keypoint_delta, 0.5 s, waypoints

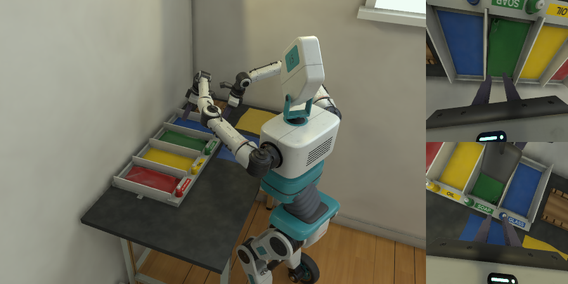R 63 1077 1637, -36 93 6, 13 -1 99, 32. L -139 1077 1665, -39 92 7, -14 1 -99, 32. Base. Camera 2058, 1 60 80, 100 -1 0

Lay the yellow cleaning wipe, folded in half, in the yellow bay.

R603490586589515486542514482 L607487492603521488556519484 B500500500
